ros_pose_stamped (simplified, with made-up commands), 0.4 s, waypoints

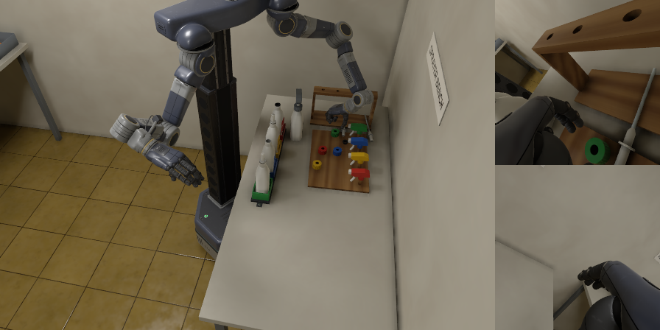R 382 -501 412, 39 14 -91, 85 31 42, 96, tips 15 -12 123, 21 106 124, 4 106 125, -13 107 122, -28 104 102. L 299 385 82, 0 0 -100, 100 6 0, 49, tips 15 -15 124, 24 -79 125, 7 -79 125, -10 -40 66, -21 -39 59. Base. Camera 1171 -918 1331, -54 46 -71, 66 75 -3
right_pose: {position: {x: 0.3822, y: -0.5008, z: 0.4116}, orientation: {x: 0.561, y: 0.800, z: 0.176, w: 0.122}}
right_gripper: {position: 0.0960}
right_thumb: {thumb_x: 0.0150, thumb_y: -0.0120, thumb_z: 0.1231}
right_index: {index_x: 0.0211, index_y: 0.1057, index_z: 0.1242}
right_middle: {middle_x: 0.0040, middle_y: 0.1063, middle_z: 0.1253}
right_ring: {ring_x: -0.0125, ring_y: 0.1067, ring_z: 0.1216}
right_little: {little_x: -0.0281, little_y: 0.1044, little_z: 0.1022}
left_pose: {position: {x: 0.2986, y: 0.3849, z: 0.0822}, orientation: {x: 0.684, y: 0.729, z: 0.001, w: 0.001}}
left_gripper: {position: 0.0492}
left_thumb: {thumb_x: 0.0146, thumb_y: -0.0147, thumb_z: 0.1241}
left_index: {index_x: 0.0238, index_y: -0.0787, index_z: 0.1250}
left_middle: {middle_x: 0.0066, middle_y: -0.0791, middle_z: 0.1253}
left_ring: {ring_x: -0.0096, ring_y: -0.0399, ring_z: 0.0656}
left_little: {little_x: -0.0214, little_y: -0.0389, little_z: 0.0594}
base: {forward: 0.0000, left: 0.0000, turn_left: 0.000}

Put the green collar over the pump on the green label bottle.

right_pose: {position: {x: 0.3823, y: -0.5009, z: 0.4115}, orientation: {x: 0.561, y: 0.800, z: 0.176, w: 0.122}}
right_thumb: {thumb_x: 0.0149, thumb_y: -0.0120, thumb_z: 0.1231}
right_ring: {ring_x: -0.0126, ring_y: 0.1067, ring_z: 0.1216}
left_pose: {position: {x: 0.2981, y: 0.3847, z: 0.0328}, orientation: {x: 0.684, y: 0.729, z: 0.000, w: 0.001}}
left_gripper: {position: 0.0491}
left_index: {index_x: 0.0238, index_y: -0.0787, index_z: 0.1249}
left_middle: {middle_x: 0.0066, middle_y: -0.0790, middle_z: 0.1246}
left_ring: {ring_x: -0.0097, ring_y: -0.0398, ring_z: 0.0656}
left_little: {little_x: -0.0208, little_y: -0.0388, little_z: 0.0586}
base: {forward: -0.0002, left: 0.0000, turn_left: 0.000}
